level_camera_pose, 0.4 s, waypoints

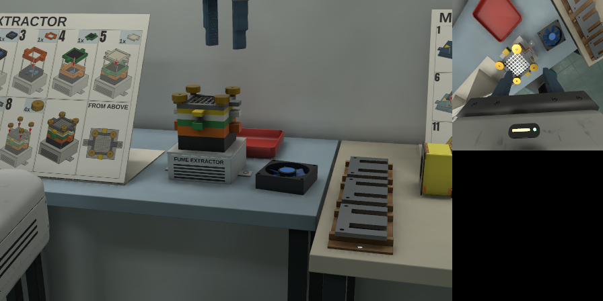R -3 111 960, 0 100 -1, 62 -1 -78, 60. Base. Camera 1141, 0 30 96, 100 1 0
R499528490500600499562499422060 B500500500

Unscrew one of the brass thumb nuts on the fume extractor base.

R498536496501600500546500411060 B501500500
